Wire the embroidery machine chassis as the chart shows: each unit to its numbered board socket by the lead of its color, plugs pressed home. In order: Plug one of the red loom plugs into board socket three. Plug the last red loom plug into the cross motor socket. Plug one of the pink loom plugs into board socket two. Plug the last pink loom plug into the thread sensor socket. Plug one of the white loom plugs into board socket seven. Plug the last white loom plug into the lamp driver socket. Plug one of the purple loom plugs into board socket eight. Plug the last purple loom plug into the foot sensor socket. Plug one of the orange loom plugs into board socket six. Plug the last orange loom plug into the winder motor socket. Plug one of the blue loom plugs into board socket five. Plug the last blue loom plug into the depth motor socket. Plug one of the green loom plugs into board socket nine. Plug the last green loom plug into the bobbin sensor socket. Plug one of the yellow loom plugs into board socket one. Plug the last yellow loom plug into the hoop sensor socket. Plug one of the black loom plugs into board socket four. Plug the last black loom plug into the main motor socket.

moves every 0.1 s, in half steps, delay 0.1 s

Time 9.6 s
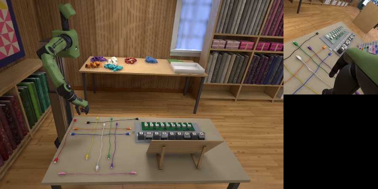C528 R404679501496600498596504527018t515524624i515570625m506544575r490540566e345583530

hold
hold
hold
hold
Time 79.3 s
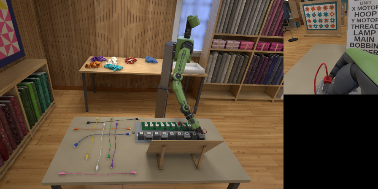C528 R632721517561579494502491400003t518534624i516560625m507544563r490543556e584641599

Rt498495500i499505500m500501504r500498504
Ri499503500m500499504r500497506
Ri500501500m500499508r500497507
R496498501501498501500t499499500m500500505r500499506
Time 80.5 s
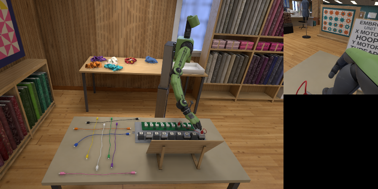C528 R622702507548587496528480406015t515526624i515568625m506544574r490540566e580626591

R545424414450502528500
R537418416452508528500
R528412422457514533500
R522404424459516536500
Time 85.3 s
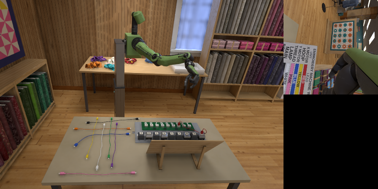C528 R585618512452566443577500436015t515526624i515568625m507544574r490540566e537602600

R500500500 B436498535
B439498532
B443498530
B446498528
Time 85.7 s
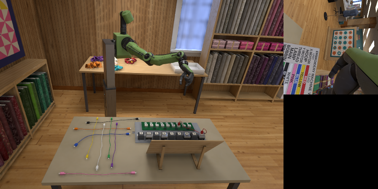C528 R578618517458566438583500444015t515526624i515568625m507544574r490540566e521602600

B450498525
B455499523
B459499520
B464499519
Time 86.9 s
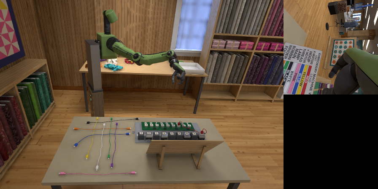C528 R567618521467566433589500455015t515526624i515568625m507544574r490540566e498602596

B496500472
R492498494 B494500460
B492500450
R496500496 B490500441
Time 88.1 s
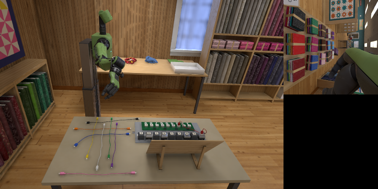C528 R448618459437566459554500416015t515526624i515568625m507544574r490540566e432602560

B490500435
B491500443
B492500453
R506498503 B494500463
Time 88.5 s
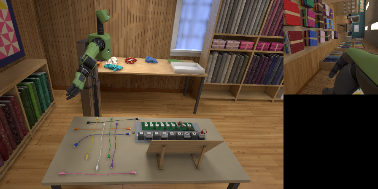C528 R402618453431566471538500408015t515526624i515568625m507544574r490540566e402602555

B496500475
R506500503 B498500488
R510500502 B502500496
B510500496
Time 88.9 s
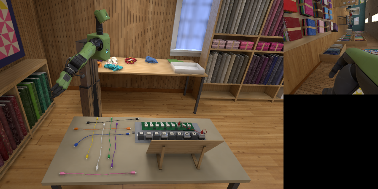C528 R386618454429566476532500405015t515526624i515568625m507544574r490540566e390602555

B520500492
B530500487
B539499483
B548499478
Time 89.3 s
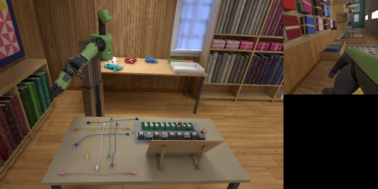C528 R386618451428566479528500404015t515526624i515568625m507544574r490540566e393602553

R501502499 B555499475
B560499470
R501500499 B564498466
B567498464
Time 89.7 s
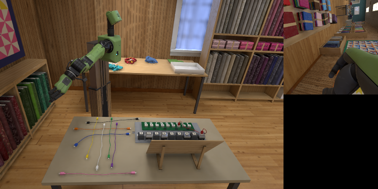C528 R389618444427566485520500402015t515526624i515568625m507544574r490540566e404602545

B567498464
B566498464
B564498465
B560498468
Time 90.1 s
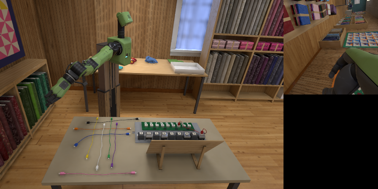C528 R389618435425566494509500400015t515526624i515568625m507544574r490540566e416602534

B555499470
B548499474
B539499478
B530499483
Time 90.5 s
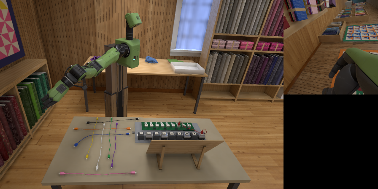C528 R389618427425566500500500400015t515526624i515568625m507544574r490540566e425602523

R497498506 B520500490
B510500495
hold
hold
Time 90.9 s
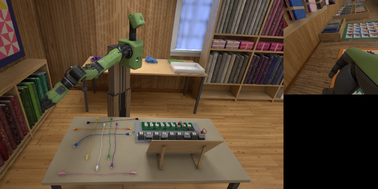C528 R390618425425566502497500400015t515526624i515568625m507544574r490540566e428602519

R497498503
hold
hold
hold
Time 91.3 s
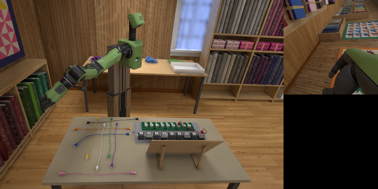C528 R389618426425566502497500400015t515526624i515568625m507544574r490540566e428602519

hold
hold
R499500501
R500506500e500506500
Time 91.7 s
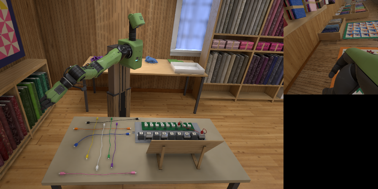C528 R389618426425566502497500400015t515526624i515568625m507544574r490540566e428602519

R503514500e500516500
R503522500e500524500
R500526500e500528500
R499532501e500534500
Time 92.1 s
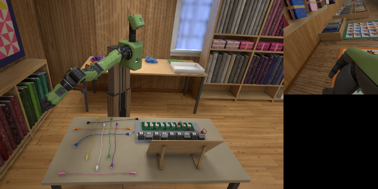C528 R389622426425566502497500400015t515526624i515568625m507544574r490540566e428605519

R499540501e500540500
R501544501e500544500
R501550501e500546500
R501552501e500546500
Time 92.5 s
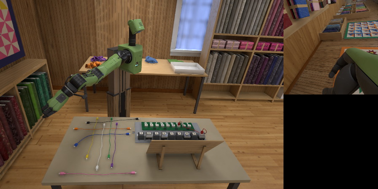C528 R389631426425566503497500400015t515526624i515568625m507544574r490540566e428614519

R500550500e500546500
R501546501e500544500
R501544501e500544500
R501544501e500544500
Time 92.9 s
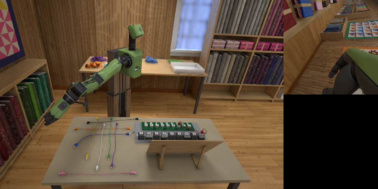C528 R389642426425566503497500400015t515526624i515568625m507544574r490540566e428624519

R500542503e500544500
R500542503e500542500
R499542501e500544500
R500544500e500544500
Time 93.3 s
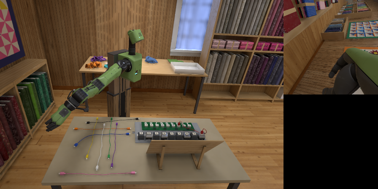C528 R389652426425566503497500400015t515526624i515568625m507544574r490540566e428634519

R501544501e500544500
R501546501e500544500
R501546501e500544500
R501546501e500544500
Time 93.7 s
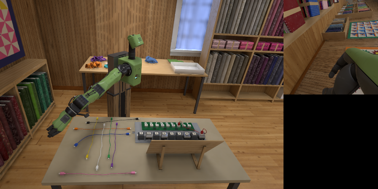C528 R389662426425566503497500400015t515526624i515568625m507544574r490540566e428644519

R501546501e500544500
R500542503e500544500
R499544501e500544500
R499544501e500544500
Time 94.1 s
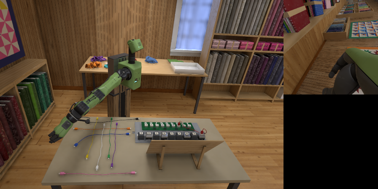C528 R389673426425566503497500400015t515526624i515568625m507544574r490540566e428656519

R501544501e500544500
R501544501e500544500
R501546501e500544500
R501546501e500544500
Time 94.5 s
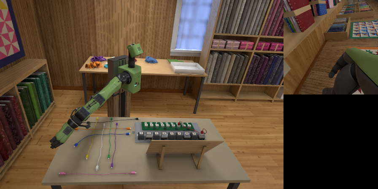C528 R389682426425566503497500400015t515526624i515568625m507544574r490540566e428664519

R501544501e500544500
R500544500e500544500
R499544501e500544500
R500546503e500544500
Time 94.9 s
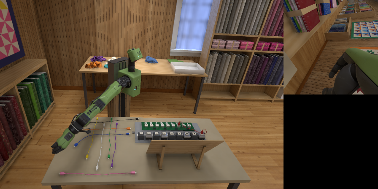C528 R389692426425566503497500400015t515526624i515568625m507544574r490540566e428674519

R501544501e500544500
R501544501e500544500
R501544501e500544500
R499542501e500544500
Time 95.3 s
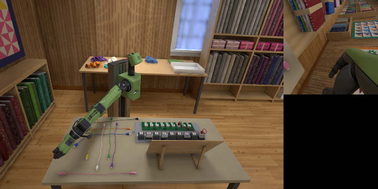C528 R389702426425566503497500400015t515526624i515568625m507544574r490540566e428684519

R500536500e500542500
R501530501e500536500
R501522501e500528500
R499516501e500518500
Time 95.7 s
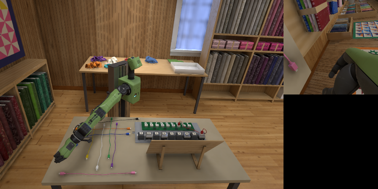C528 R389709426425566502497500400015t515526624i515568625m507544574r490540566e428693519

R499510501
hold
hold
hold
R512522492500496503500
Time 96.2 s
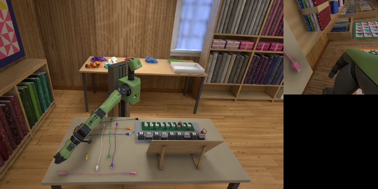C528 R389711426425566502497500400015t515526624i515568625m507544574r490540566e428695519

R520546484498494504500
R525560482498494504500
R522564485498494504500
R517566489500494503500
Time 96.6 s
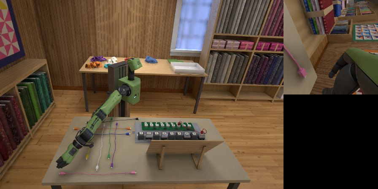C528 R392719423423564500500500400015t515526624i515568625m507544574r490540566e429699519

R510566493500494503500
R507558496
R503544500
R500524500
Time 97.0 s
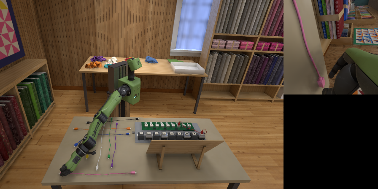C528 R395733421422563497504499400015t515526624i515568625m507544574r490540566e430705520

R500508500501500499500
hold
Rt500504500i500496500
Ri500495500
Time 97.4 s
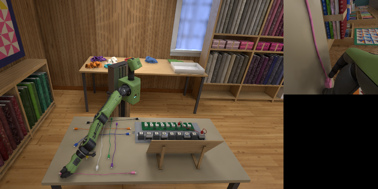C528 R395736421423563497504500400015t515526624i515568625m507544574r490540566e431706520

Rt500504500i500495500
Rt500504500i500495500
Ri500495500
Rt500503500i501495500
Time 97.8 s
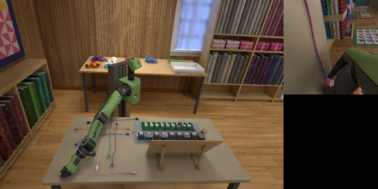C528 R395736421423563497504500400008t515530624i515562626m507544574r490540566e431706520

Rt500504500i501494500
Rt500504500i500499500
Rt500503499i500495498r500500499
Rt500506498i501492497m500500497r500500497
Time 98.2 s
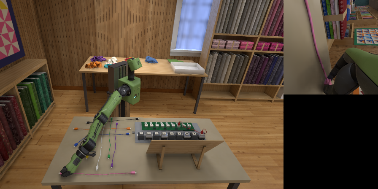C528 R395736421423563497504500400004t515533625i516559626m507544574r490540566e431706520

Rt500505498i501493497
Rt501507498i501493498m500500497r500500497
Rm500500497r500500497
Rm500500497r500500497
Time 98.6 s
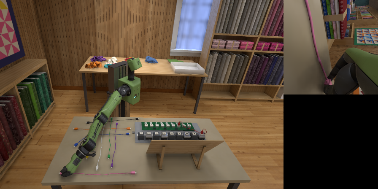C528 R395736421423563497504500400003t515533624i516558625m507544571r490540563e431706520

hold
Rm500500497r500501498
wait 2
R503500500
hold
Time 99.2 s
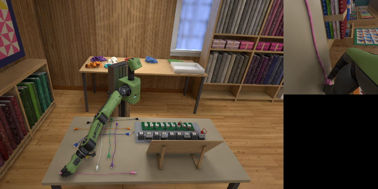C528 R395736421423563497504500400003t515533624i516558625m507544567r490541559e431706520

hold
hold
Rt501511497i502490497m500500499r500501499
Rt501513496i502488496m500501498r500501498
hold
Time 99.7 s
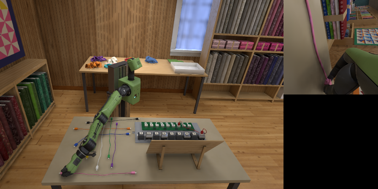C528 R395736421423563497504500400003t515533624i516558626m507544566r490542559e431706520

Rm500501498r500501498
Rm500500498
hold
R501494499
R503468497499500501500
R503434497496500501500
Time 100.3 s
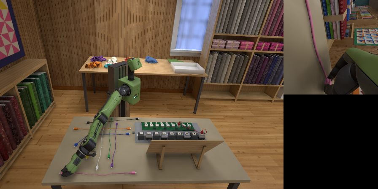C528 R395735421423563497504500400003t515534624i516558626m507545563r490543556e431705520

R500404497489502500500
R496384496479502498500
R496376493470502498500
R499372496466502499500
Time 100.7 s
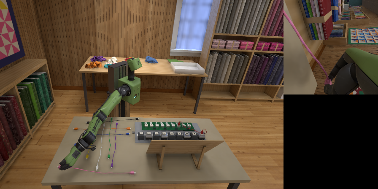C528 R395717420423563492503491400003t515534624i516558626m507545563r490543556e428700520

R503372500463500499500
R510374505463498499500
R517374509462498497500t502512497
R521376513462496497500
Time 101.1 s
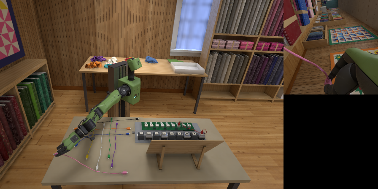C528 R396689419424560475503465406003t515534624i516558626m507545563r490543556e422693522

R528380518463494499500t502513496i502486495
R532388519466492499500t502512496i502488496
R532408519472492499500
R528430518477492499500
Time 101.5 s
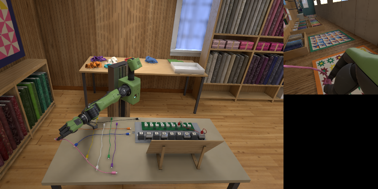C528 R402662422426552457506440420003t515534624i516558626m507545563r490543556e416686525

R515462510487496501500
hold
R501500499
hold
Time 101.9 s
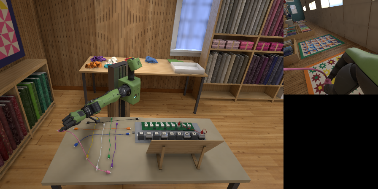C528 R405653424428546449508432427002t516534624i516558626m507545563r490543556e413683526

hold
hold
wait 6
R500494500
R500486500
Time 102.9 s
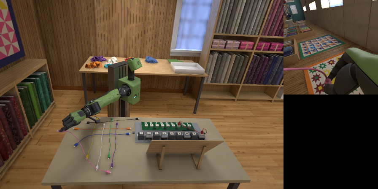C528 R406653424428546449508432427002t516534624i516558626m507545563r490543556e413683526

R500474503e500478500
R500462503e500468500
R500454500e501460499
R501446499e501456499
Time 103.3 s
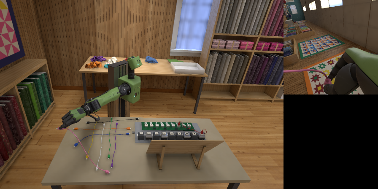C528 R405648424428546449508432427002t516534624i516558626m507545563r490543556e413678526

R501444499e501456499
R501450499e500456500
R501452499e500456500
R501454499e500456500
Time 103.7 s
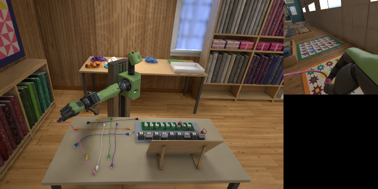C528 R405636424428546448509432427002t516534624i516558626m507545563r490543556e413668526

R501452499e500456500
R501454499e500456500
R501452499e500458500
R501452499e500458500
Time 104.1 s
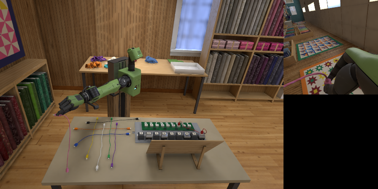C528 R405626424428546448509432427003t516534624i516558626m507545563r490543556e413658526

R501454499e500458500
R501454499e500456500
R501454499e500456500
R501454499t500511497i502487496e500456500
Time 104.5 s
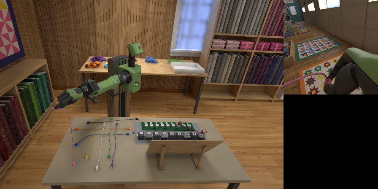C528 R405616424428546448509432427003t516534624i516558626m507545563r490543556e413648526

R501462499e500456500
R501472499e500464500
R501484499e500482500
Re500496500
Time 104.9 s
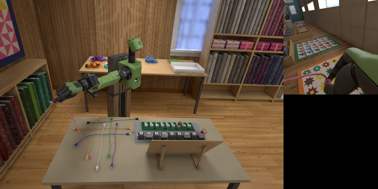C528 R405608424428546449508432427003t515533624i516557626m507545563r490543556e413639526

Rt502513496
hold
hold
hold
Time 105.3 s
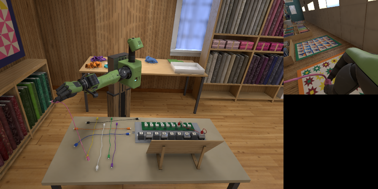C528 R405608424428546449508432427003t515533624i516557626m507545563r490543556e413638526

hold
hold
hold
hold
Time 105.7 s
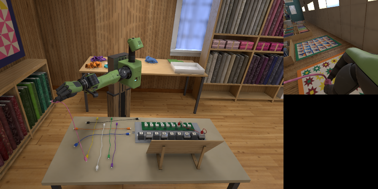C528 R405608424428546449508432427003t515533624i516557626m507545563r490543556e413638526

hold
hold
hold
hold
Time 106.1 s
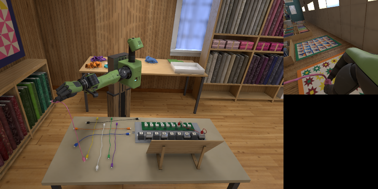C528 R405608424428546449508432427003t515533624i516557626m507545563r490543556e413638526

hold
hold
hold
B499500501
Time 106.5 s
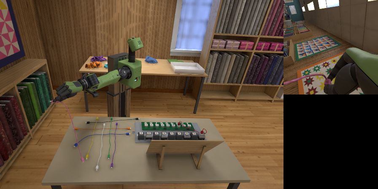C528 R405608424428546449508432427003t515533624i516557626m507545563r490543556e413638526

B496500504
B490500510
B483500518
R498498504499500499500 B476499525
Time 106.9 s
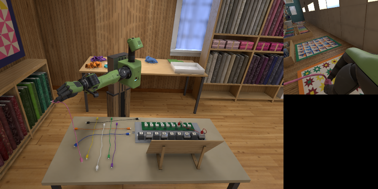C528 R407608424428546448509433427003t515533624i516557626m507545563r490543556e413638527

B469499532
B462499537
R500498503 B457498543
B452498549
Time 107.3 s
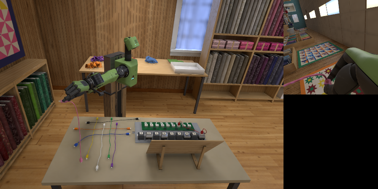C528 R417608427433547442516432428003t515533624i516557626m507545563r490543556e413638529

R501500501 B447497552
B442497557
R499500501500498500500 B438497561
Rt503512496 B435496563
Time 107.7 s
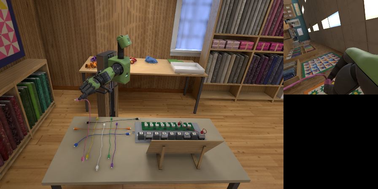C528 R433608433444547432527432432003t515533624i516557626m507545563r490543556e413638534

B432496568
R501500501 B431495568
B429495570
B428495570
